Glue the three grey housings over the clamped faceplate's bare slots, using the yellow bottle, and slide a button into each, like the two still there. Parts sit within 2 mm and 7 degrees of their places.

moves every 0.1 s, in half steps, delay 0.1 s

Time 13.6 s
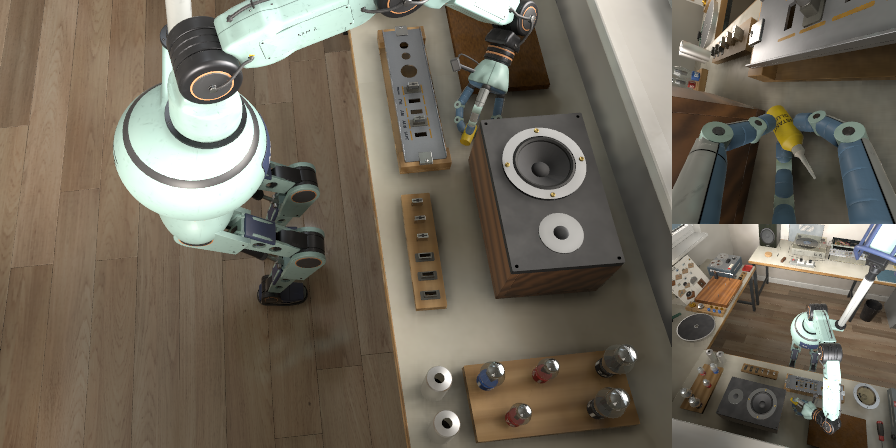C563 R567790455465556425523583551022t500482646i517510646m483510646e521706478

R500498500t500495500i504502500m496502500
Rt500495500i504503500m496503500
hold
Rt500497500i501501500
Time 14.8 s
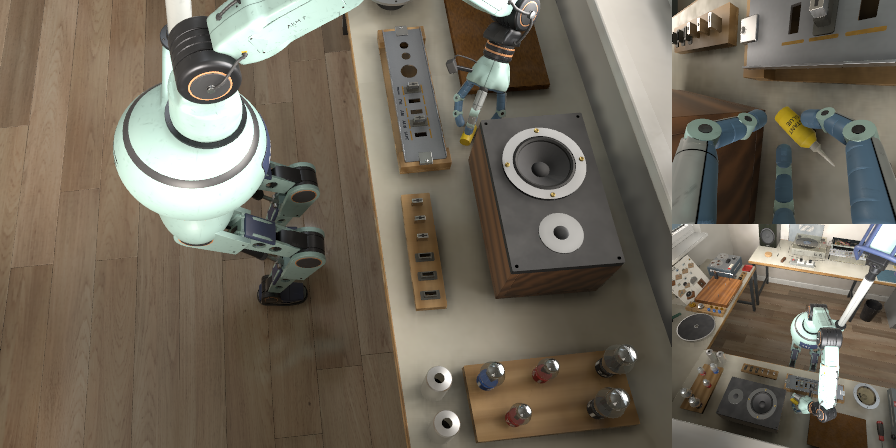C563 R566785454473577442532564570040t500472646i524514646m475514646e515683469

R494496487553500475500
R494498487551502478500
R495498489540502483500
R499498492527500486500
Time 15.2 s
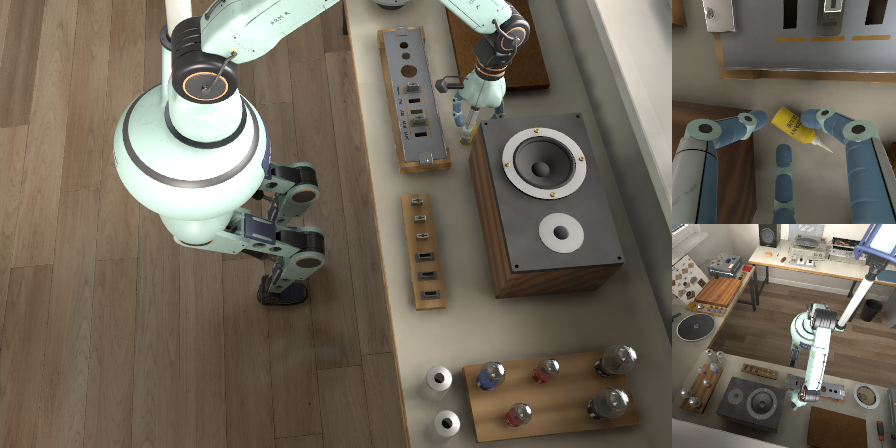C563 R565785451491598481541521589040t500472646i524514646m475514646e506667458

R500498496517500493500
R499500498507500497500
hold
hold
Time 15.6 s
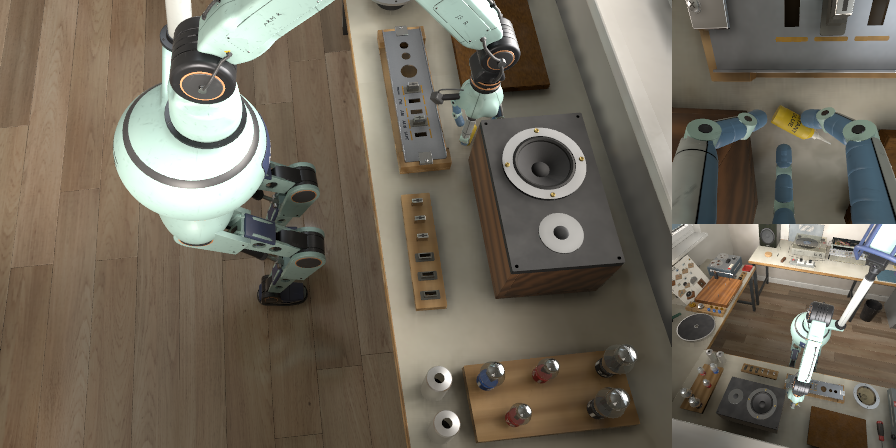C563 R565785451498600494542506590040t500472646i524514646m475514646e503663453

hold
R501514502
R500526504500502500500
R499526503
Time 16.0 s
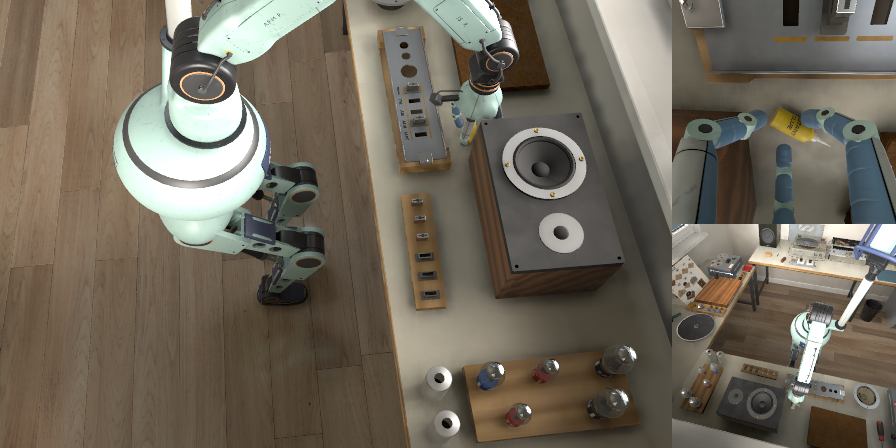C563 R565786451498600494542506591040t500472646i524514646m475514646e504664453

R498522501
R500514500
hold
hold
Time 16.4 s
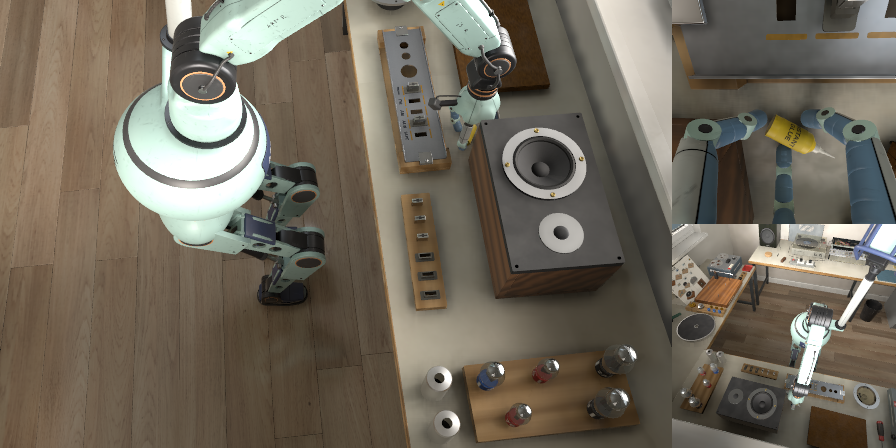C563 R565791451498600494543506590040t500472646i524514646m475514646e506666454

Rt500505500i495497500m505497500
Rt500511500i490494500m510494500
Rm510494500
Rt500508501m507496500
Rt500501499i496498498m504498498
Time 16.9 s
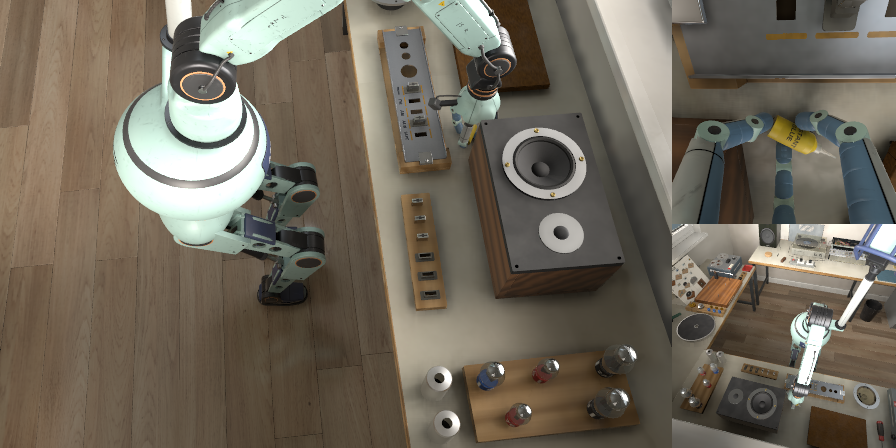C563 R565791451498600494543506590028t500479646i519511647m481511647e506666454

Rt500504497i492496495m508496495
Rt500506495i489494493m511494493
Ri490495494m510495494
Rt500506497i491495495
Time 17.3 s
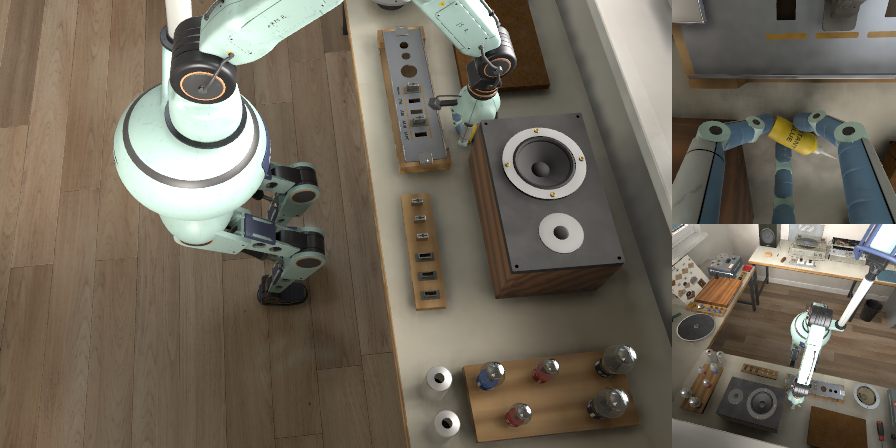C563 R565791451498600494543506590024t500480645i517509646m482509646e506666454

Ri491496496
hold
R500496500
R500476500
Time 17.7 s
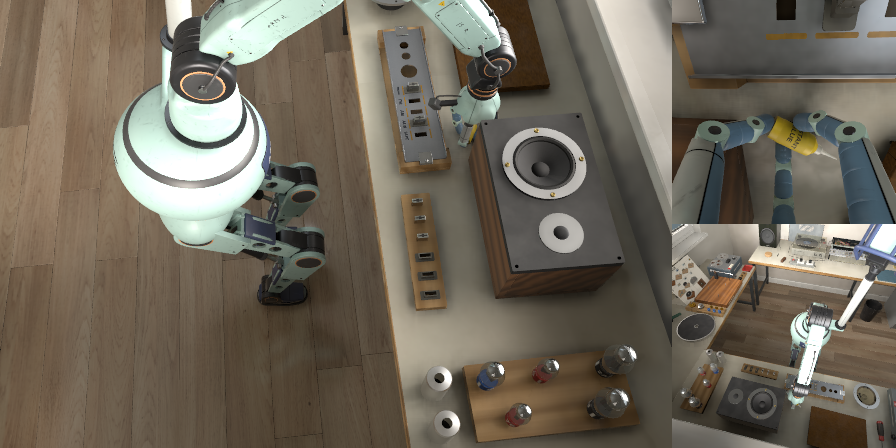C563 R565791451498600494543506590024t500480645i517510645m482509646e506666454

R498450501
R492422508498496501500
R484406518494490502500
R474418531488482503500
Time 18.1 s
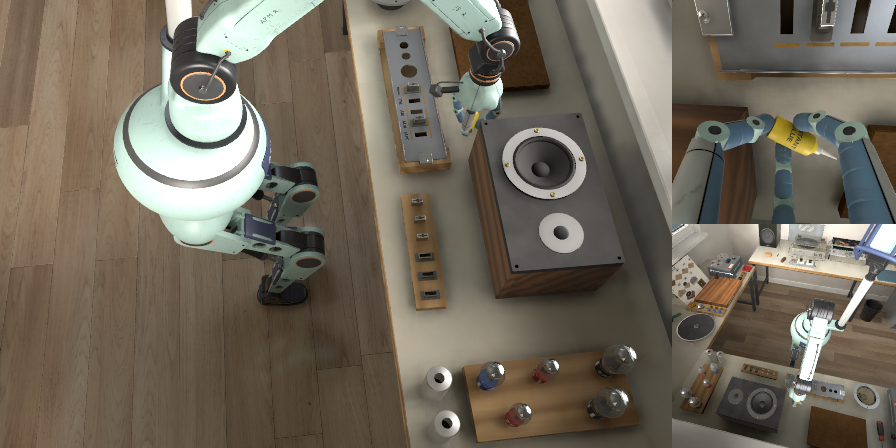C563 R564778452498600493541507591024t500480645i517510646m482509646e501661454

R462440543482476503500
R446464558476468506500
R434482570472460506500
R428496576470456506500
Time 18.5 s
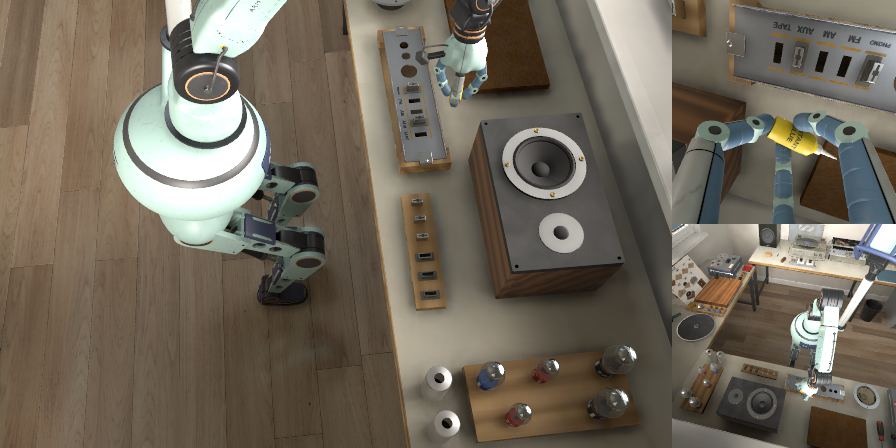C563 R555767460498598480525519595024t500480645i517510646m482509646e490652460

R429502574470458506500
R446506558476468506500
R466508537485480504500
R483506516493490503500
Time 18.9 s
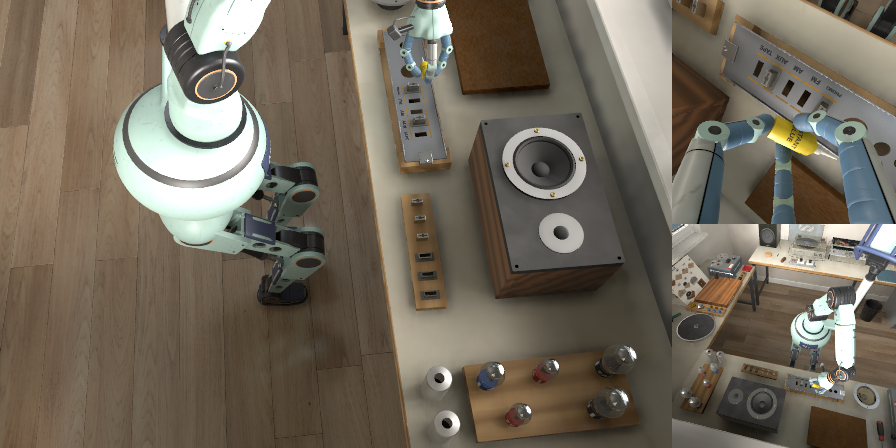C563 R540767476504591459494541591024t500480645i517510646m482509646e484650470

hold
hold
hold
R503500477490500498500
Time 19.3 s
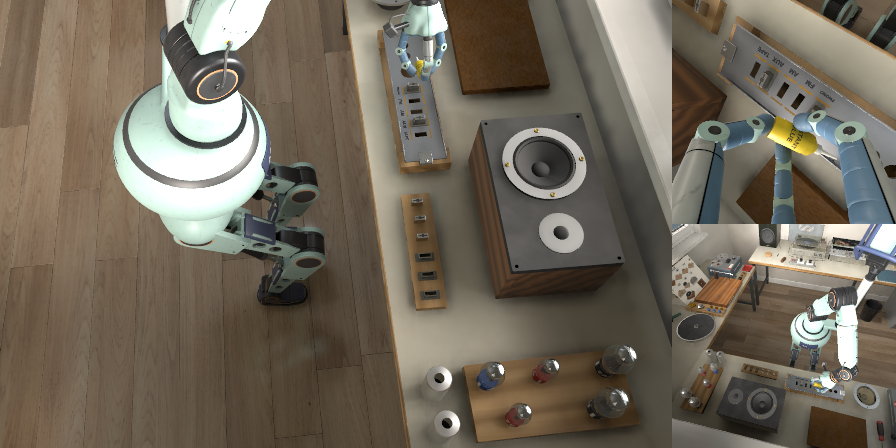C563 R539767477504590457491543590024t500480645i517510646m482509646e484650471

R505498452477500497500
R509496429466500497500
R510494413459500496500
R511494404455500496500
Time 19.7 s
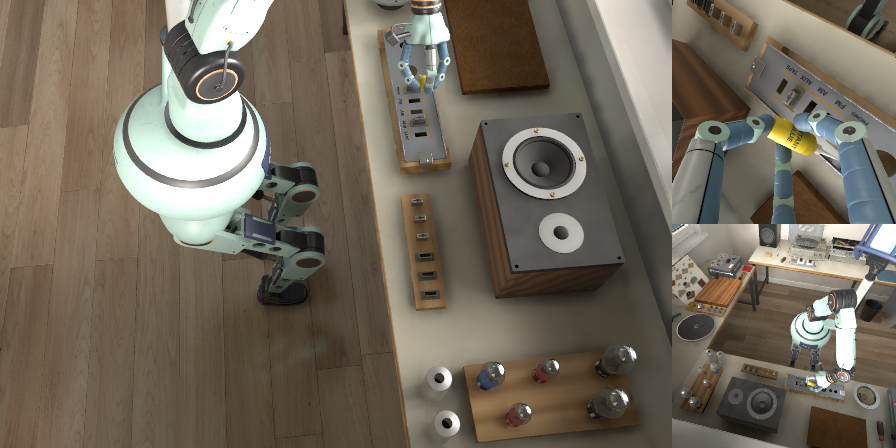C563 R540767467505583444492556583024t500480645i517510646m482509646e486652472

R511496404455500496500
R511500419462500497500
R507504436470500496500
R505516456479500496500m510497496
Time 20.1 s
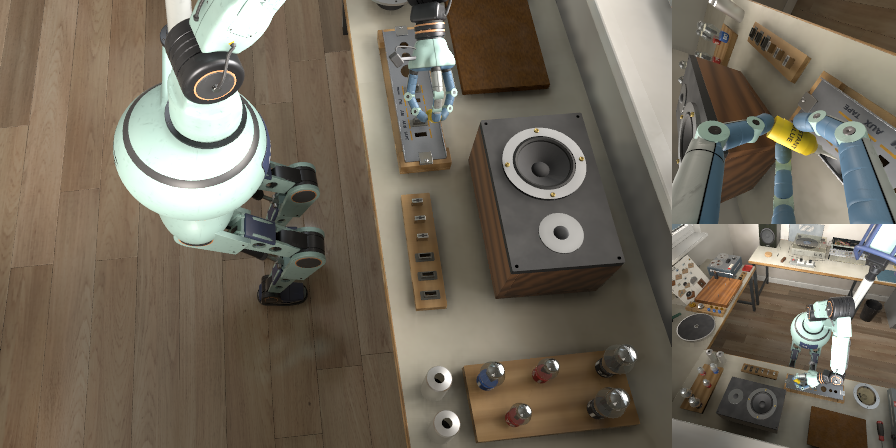C563 R543765447507562422494578562024t500480645i517510646m482509646e493657472

R502528475487500499500
R502530488
R498526496
R498516501
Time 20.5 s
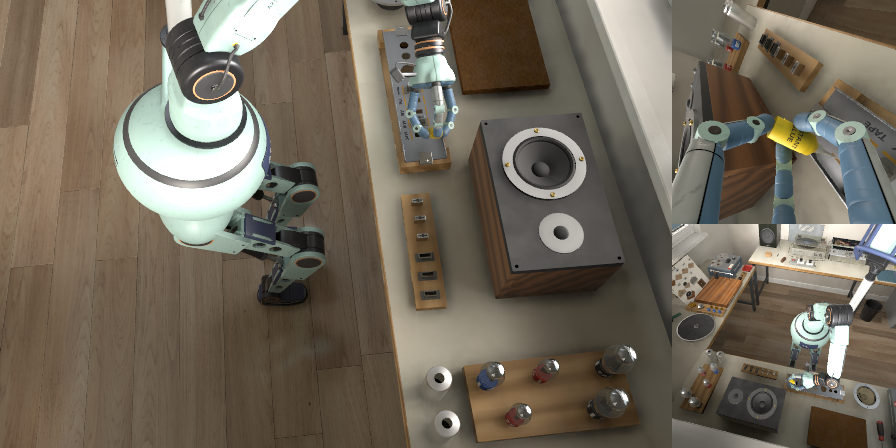C563 R544771440508553415495585553024t500480645i518510646m483510646e499663473

hold
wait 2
R500500500
R500502500
R501504502
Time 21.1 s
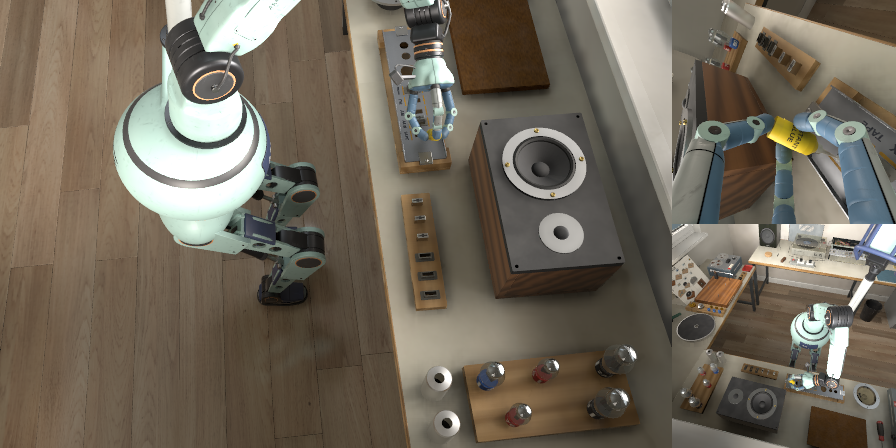C563 R543772440508553416495585553024t500480645i518510646m483510646e500664474

hold
R499502503
R499504503
R499504503i490497496m509495496
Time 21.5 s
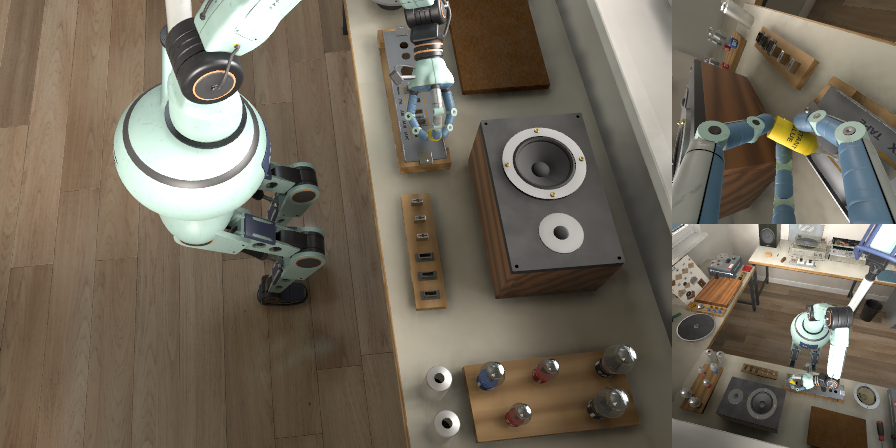C563 R543773441508553416495585553024t500480645i518510646m483510646e500664474

R500500500
hold
hold
hold
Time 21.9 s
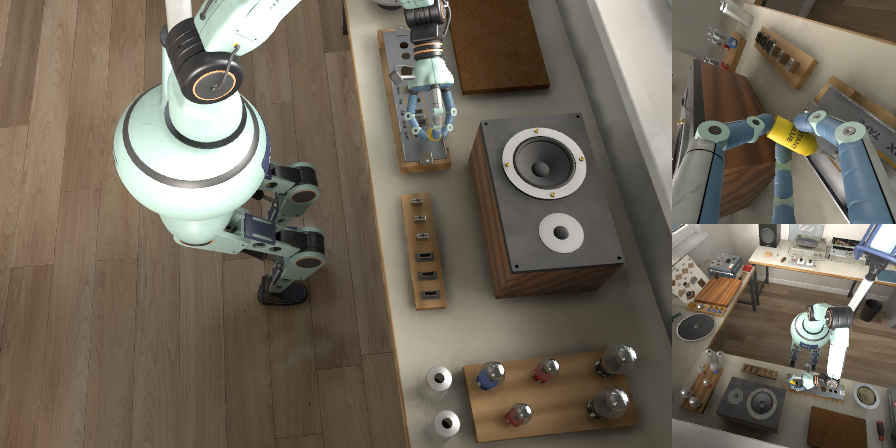C563 R543773441508553416495585553024t500480645i517510646m482509646e500665474

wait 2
R498498501
R486490497
R472486495
R463494494
R463506494
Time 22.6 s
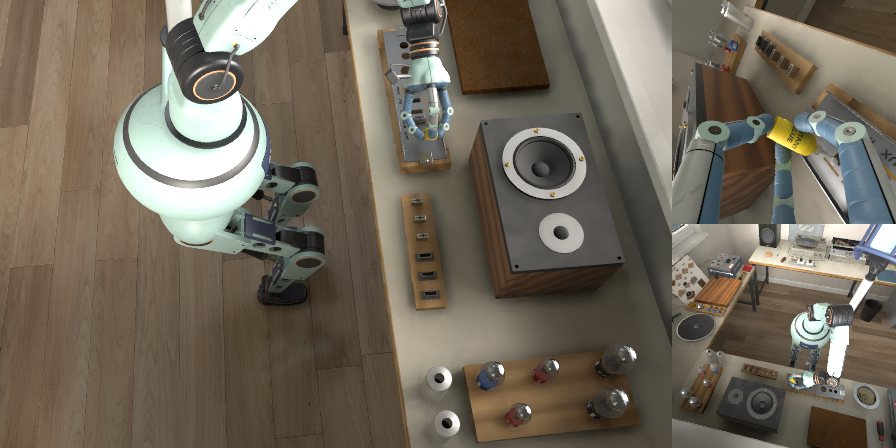C563 R540771440508553416495585553024t500481645i517510646m482509646e498662474

R478508499
R493506503
R499504503
R499498503
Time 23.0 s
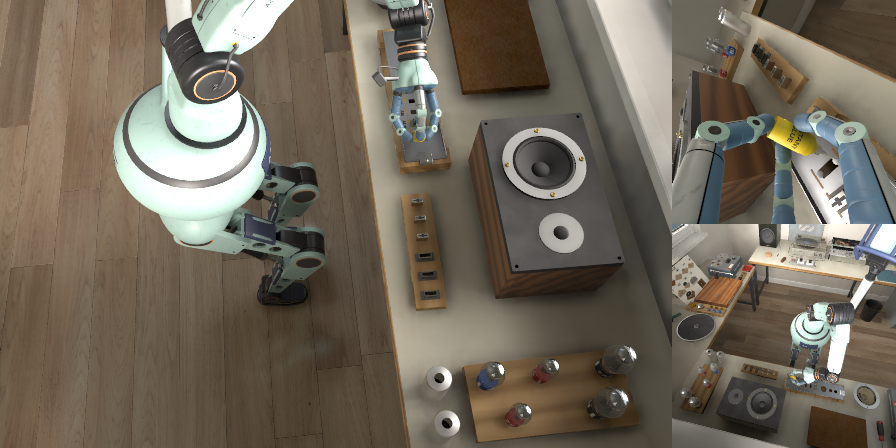C563 R535772440508553416495585553024t500481645i517510646m482509646e497661474

R500476504i490496496m510497496
R499456513
R498462531
R496480547
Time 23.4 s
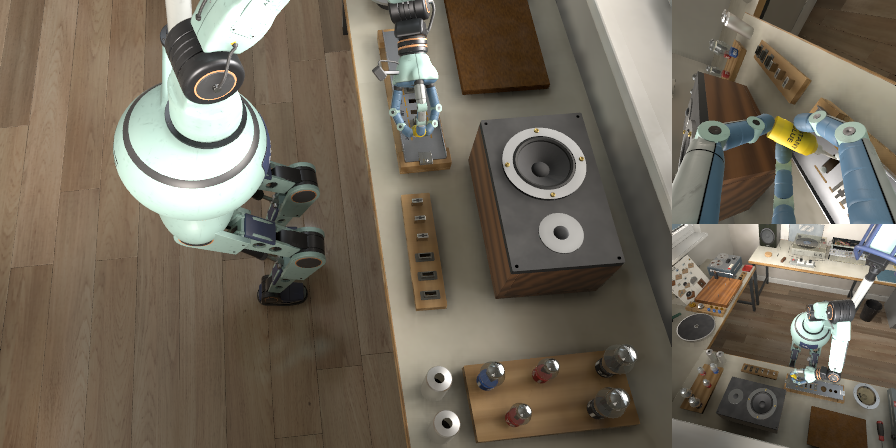C563 R535769441508553416495585553024t500481645i517510646m482510646e494659474

R497500554
R496514552
R498530536
R499538518
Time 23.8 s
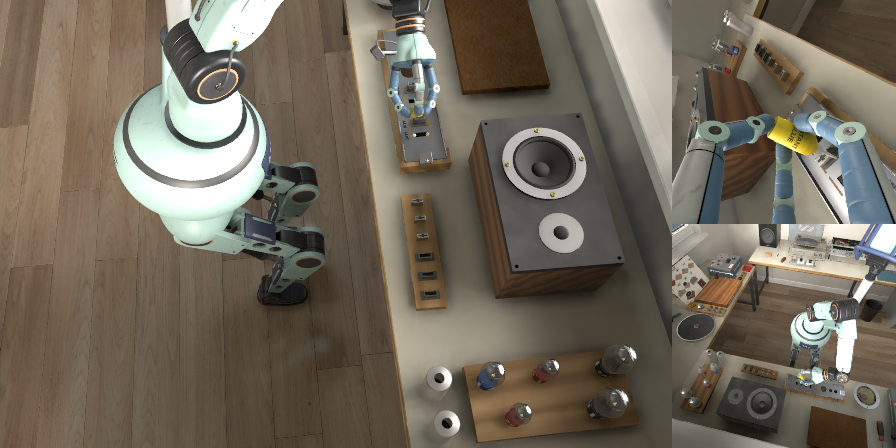C563 R534766451508553416495585553024t500481645i517510646m483510646e493659479

R499528507
R500514504
hold
R503500501
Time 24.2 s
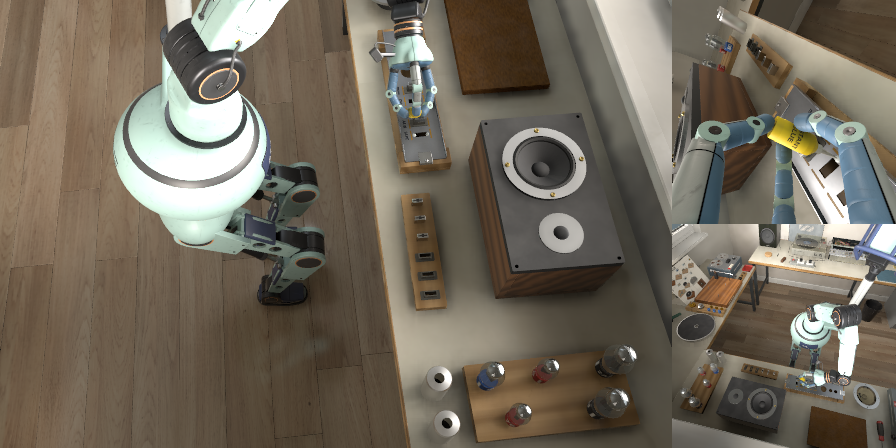C563 R534772455508553415495585553024t500481645i517510646m483510646e496664482

R513492501
R529486501
R538494501
R538508501
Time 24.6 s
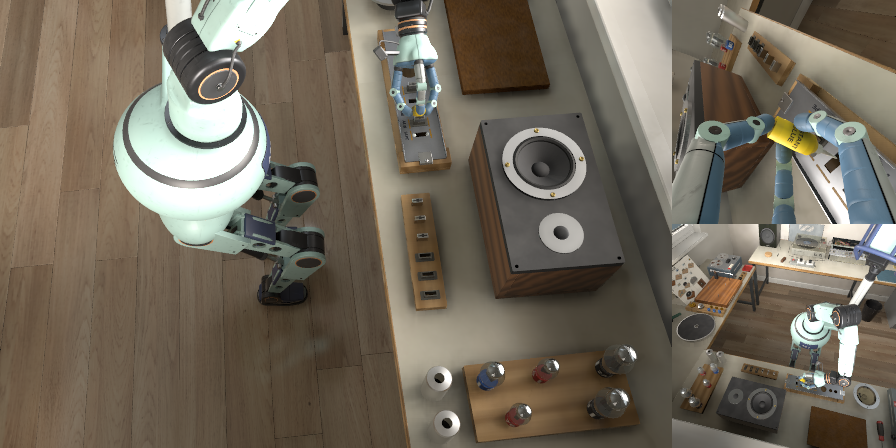C563 R537771455508553416495585553024t500481645i517510646m483510646e497664481

R525512502
R511508504499498498500
hold
R497500503
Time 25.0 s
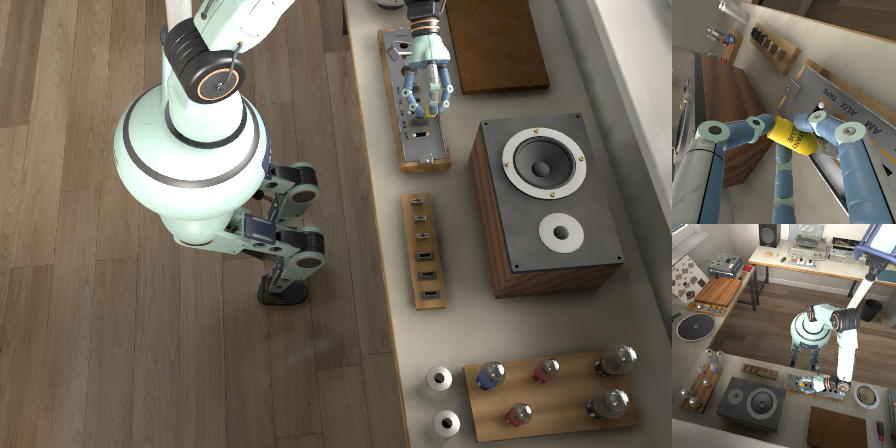C563 R543772455507553415495585553024t500481645i517510646m483510646e499667482

R497492512
R497486523
R496494530
R496506532
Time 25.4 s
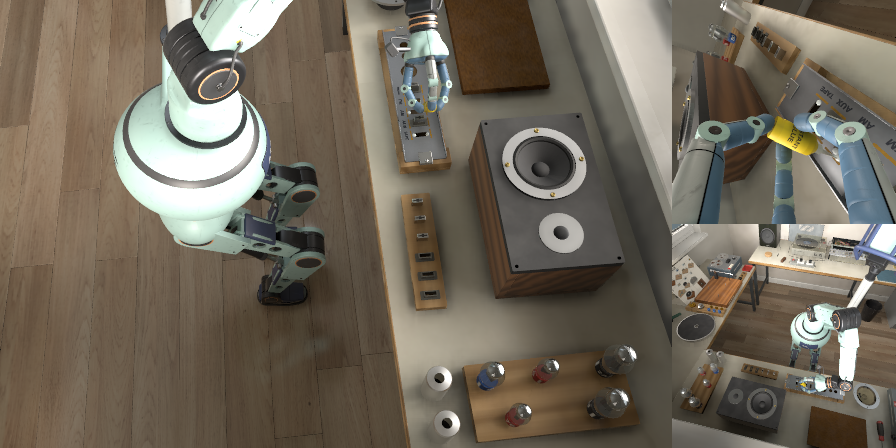C563 R542771457509553415495585553024t500481645i517510646m483510646e498666483

R497510523
R498508510
R499504503
R498500501
